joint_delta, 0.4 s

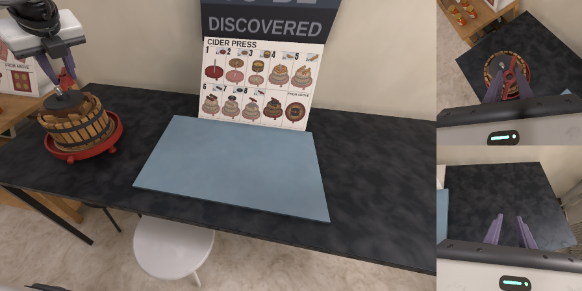R joints 97 98 -87 127 -117 70 51, 458 -473 199, 64 -21 -74, -30 -95 0, 34. L joints 107 64 -90 93 -118 102 82, 532 513 261, 29 50 -82, 87 -49 0, 31. Torso joints 264. Base. Head 12 46. Camera 149 17 494, 68 14 -72, 21 -98 0

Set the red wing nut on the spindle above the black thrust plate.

R500500500501500500500500 L496507500480494487481469 E499500
